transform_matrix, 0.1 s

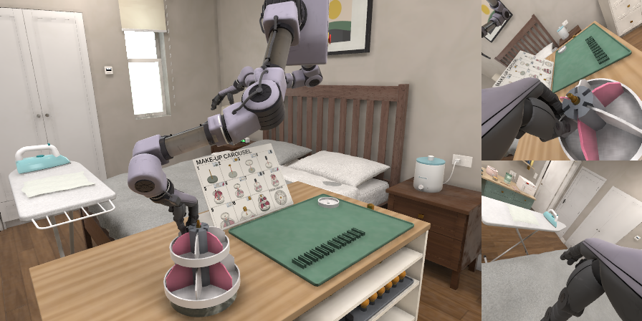R 439 -412 404, 19 2 -98, 98 -7 19, 96, tips 15 -12 123, 26 105 124, 5 106 125, -16 106 122, -40 102 103. L 268 502 187, 4 -7 -100, 33 94 -5, 2, tips 15 -39 125, 21 -56 125, 5 -55 125, -12 -43 56, -28 -40 51. Base. Camera -96 1255 603, 25 -93 -26, -97 -25 -4
right matrix: 0.068 0.980 0.189 0.439 0.997 -0.072 0.015 -0.412 0.028 0.188 -0.982 0.404; gripper: 0.096; thumb: 0.015 -0.012 0.123; index: 0.026 0.105 0.124; middle: 0.005 0.106 0.125; ring: -0.016 0.106 0.122; little: -0.040 0.102 0.103
left matrix: -0.942 0.334 0.044 0.268 0.331 0.941 -0.066 0.502 -0.063 -0.048 -0.997 0.187; gripper: 0.002; thumb: 0.015 -0.039 0.125; index: 0.021 -0.056 0.125; middle: 0.005 -0.055 0.125; ring: -0.012 -0.043 0.056; little: -0.028 -0.040 0.051
base: 0.000 0.000 0.000

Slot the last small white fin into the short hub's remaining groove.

right matrix: 0.066 0.980 0.187 0.439 0.997 -0.070 0.015 -0.412 0.028 0.186 -0.982 0.404
left matrix: -0.942 0.334 0.043 0.268 0.331 0.942 -0.065 0.502 -0.063 -0.047 -0.997 0.188; gripper: 0.007; thumb: 0.015 -0.036 0.125; index: 0.021 -0.060 0.125; middle: 0.005 -0.059 0.126
